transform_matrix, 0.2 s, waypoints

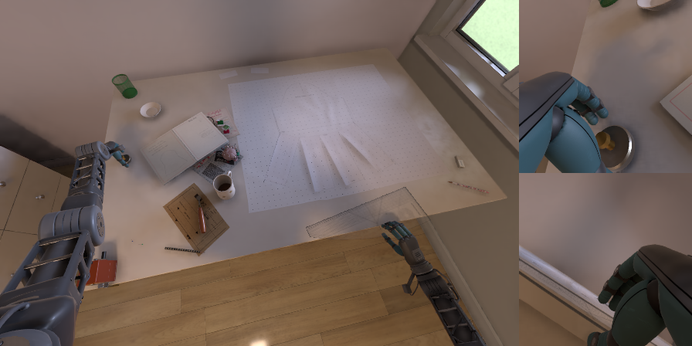R 452 -455 760, 66 43 -62, 52 34 79, 35, tips 15 22 124, 21 72 125, 4 71 125, -12 72 122. L 537 735 776, 0 0 -100, -69 -72 0, 76, tips 15 -2 125, 21 -92 126, 4 -92 125, -12 -93 122. Base. Head 12 64. Camera 221 13 1557, 43 9 -90, 21 -98 0
right matrix: -0.550 0.517 0.656 0.452 0.835 0.340 0.433 -0.455 0.001 0.786 -0.618 0.760; gripper: 0.035; thumb: 0.015 0.022 0.124; index: 0.021 0.072 0.125; middle: 0.004 0.071 0.125; ring: -0.012 0.072 0.122
left matrix: 0.720 -0.694 -0.003 0.537 -0.694 -0.720 0.000 0.735 -0.002 0.003 -1.000 0.776; gripper: 0.076; thumb: 0.015 -0.002 0.125; index: 0.021 -0.092 0.126; middle: 0.004 -0.092 0.125; ring: -0.012 -0.093 0.122
base: 0.000 0.000 0.000
head: 0.210 1.117

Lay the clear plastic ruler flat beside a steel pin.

right thumb: 0.015 0.021 0.124
left matrix: 0.720 -0.694 -0.003 0.537 -0.694 -0.720 -0.001 0.735 -0.002 0.003 -1.000 0.773; thumb: 0.015 -0.001 0.125; index: 0.021 -0.092 0.125
